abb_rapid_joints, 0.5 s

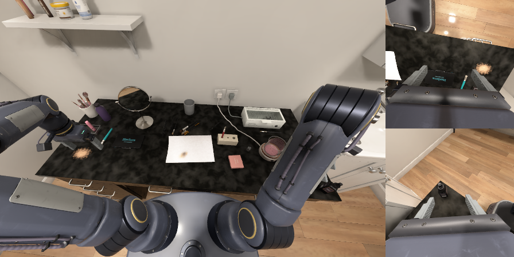R joints 0 33 -57 98 -36 55 -61, 243 -594 147, -53 -43 -74, -61 79 -2, 77. L joints 30 3 -4 99 -18 67 -29, 330 463 220, 0 0 -100, 0 100 0, 110. Torso joints 443. Head 0 52. Camera 47 0 710, 62 0 -79, 0 -100 0
T_ROB_R: MoveAbsJ [0.0,32.6,-57.2,98.4,-35.6,55.1,-61.4], vmax, fine, tool0;
T_ROB_R: g_MoveTo 77.0;
T_ROB_L: MoveAbsJ [29.8,3.4,-4.4,99.4,-17.6,66.7,-28.7], vmax, fine, tool0;
T_ROB_L: g_MoveTo 110.0;
Set_torso [443.5];
Set_head [0.0,51.9];

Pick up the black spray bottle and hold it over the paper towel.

T_ROB_R: MoveAbsJ [7.7,37.5,-55.2,94.0,-35.7,51.4,-64.7], vmax, fine, tool0;
T_ROB_L: MoveAbsJ [29.8,3.4,-4.4,99.5,-17.7,66.7,-28.6], vmax, fine, tool0;
